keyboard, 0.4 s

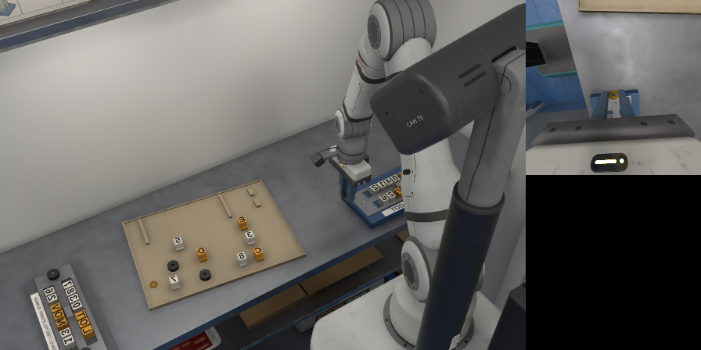R 165 1067 1065, 0 100 -1, -47 1 88, 19. Base. Camera 1159, -3 68 73, 100 4 0

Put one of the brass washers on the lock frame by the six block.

> d41 f26 w19 x19
